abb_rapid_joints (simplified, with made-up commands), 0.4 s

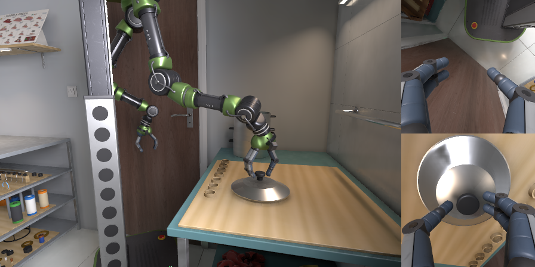R joints 45 6 73 28 -54 128, 422 -515 879, -8 0 -100, -99 8 8, 49, tips 0 -34 145, 12 32 146, -12 32 147. L joints -2 -40 100 1 -92 2, 107 219 831, 15 0 -99, -99 0 -15, 64, tips 0 41 145, 12 -40 146, -12 -40 146. Torso joints 834. Base. Camera -36 -1168 1163, 33 93 -18, 94 -34 -1
T_ROB_R: MoveAbsJ [45.1,6.4,73.1,27.6,-54.2,128.1], v10, fine, tool0;
T_ROB_R: g_MoveTo 49.3;
T_ROB_R: Set_thumb [0.0,-34.0,145.3];
T_ROB_R: Set_index [11.5,32.2,146.4];
T_ROB_R: Set_middle [-11.5,32.5,146.8];
T_ROB_L: MoveAbsJ [-1.6,-40.4,100.5,0.8,-91.6,1.5], v10, fine, tool0;
T_ROB_L: g_MoveTo 63.6;
T_ROB_L: Set_thumb [0.0,41.2,145.4];
T_ROB_L: Set_index [11.5,-39.6,146.5];
T_ROB_L: Set_middle [-11.5,-39.5,146.4];
Set_torso [833.8];
Set_base [0.0,0.0,0.0];

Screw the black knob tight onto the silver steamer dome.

T_ROB_R: MoveAbsJ [47.6,15.0,61.7,35.6,-84.9,74.6], v150, fine, tool0;
T_ROB_R: g_MoveTo 50.5;
T_ROB_R: Set_thumb [0.0,-34.3,145.3];
T_ROB_R: Set_index [11.5,32.5,146.3];
T_ROB_R: Set_middle [-11.5,33.1,146.7];
T_ROB_L: MoveAbsJ [-1.6,-40.3,100.5,0.8,-91.6,1.5], v10, fine, tool0;
T_ROB_L: g_MoveTo 64.1;
T_ROB_L: Set_thumb [0.0,41.4,145.4];
T_ROB_L: Set_index [11.5,-39.8,146.3];
T_ROB_L: Set_middle [-11.5,-39.7,146.3];
Set_base [-0.1,0.0,0.0];
